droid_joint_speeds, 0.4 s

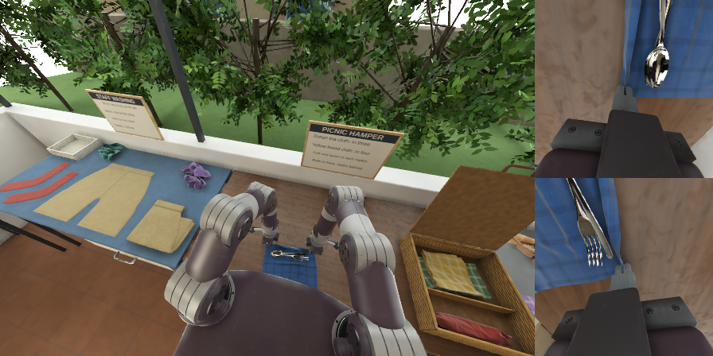R joints -12 77 9 94 -3 0 -82, 405 -118 26, 0 0 -100, 99 13 0, 2. L joints -14 54 57 61 0 8 -78, 386 108 25, 0 0 -100, -100 4 0, 2. Torso joints 888. Base. Head 15 48. Camera 19 20 962, 64 17 -74, 26 -97 0

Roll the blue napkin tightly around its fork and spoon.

[0.07, 0.01, -0.03, -0.11, 0.14, 0.14, 0.12, 1.00, 0.05, 0.16, -0.21, -0.19, -0.03, 0.23, -0.03, 1.00, 0.000, 0.000, 0.000, 0.000, 0.00, 0.00]
